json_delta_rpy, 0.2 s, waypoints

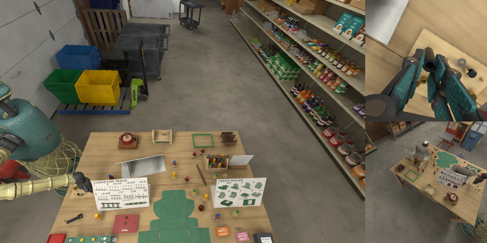R 681 -283 88, 0 0 -100, -84 -54 0, 17. Base. Camera 1469 -595 1518, -9 66 -75, 98 20 6

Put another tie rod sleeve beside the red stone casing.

{"arm": {"position": {"x": 0.0, "y": 51.0, "z": 70.0}, "rotation": {"roll": -0.2, "pitch": 0.2, "yaw": 7.0}, "grip": 0.06}, "base": {"forward": 0.1, "left": 0.0, "turn_left": -0.1}}
